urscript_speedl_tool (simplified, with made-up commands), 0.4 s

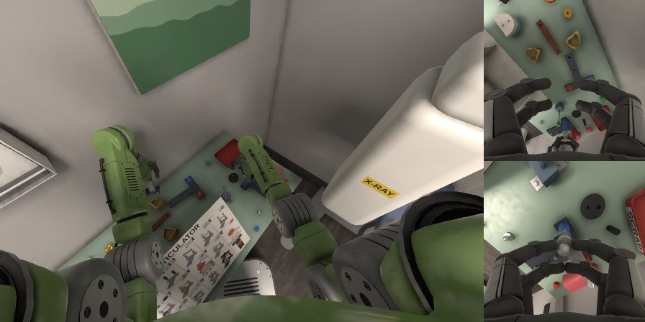R 33 769 430, 0 100 0, -29 0 96, 18, tips 18 -17 131, 18 17 130, -18 7 126, -18 -7 126. L -339 613 308, 0 100 0, -27 0 96, 37, tips 18 26 130, 18 -26 131, -18 -26 130, -18 26 130. Base. Head -7 56. Camera 1677, 0 83 56, 100 0 0

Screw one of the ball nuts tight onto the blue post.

right: speedl(in_tool([0.013, -0.030, 0.000, 0.00, 0.00, 2.12]), a=5)
right: rq_move(249)
right: set_thumb([0.000, 0.000, 0.000])
right: set_index([0.000, 0.000, 0.000])
right: set_middle([0.000, 0.000, 0.000])
right: set_ring([0.000, 0.000, 0.000])
left: speedl(in_tool([0.000, 0.000, 0.000, 0.00, 0.00, 0.00]), a=5)
left: rq_move(181)
left: set_thumb([0.000, 0.000, 0.000])
left: set_index([0.000, 0.000, 0.000])
left: set_middle([0.000, 0.000, 0.000])
left: set_ring([0.000, 0.000, 0.000])
set_base([0.000, 0.000, 0.000])
set_head([0.00, 0.00])
